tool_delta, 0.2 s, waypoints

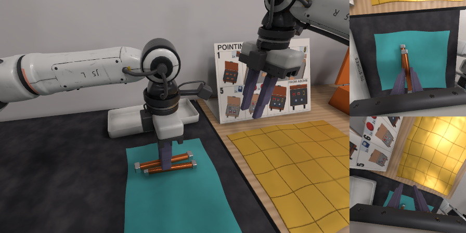R 212 261 392, 0 100 0, 42 0 -91, 34. L -25 351 288, -1 100 1, 29 1 -96, 17. Base. Camera 417, 0 59 81, 100 0 0

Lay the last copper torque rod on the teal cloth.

R500500500500500499500 L515521540499501511483 B500500500
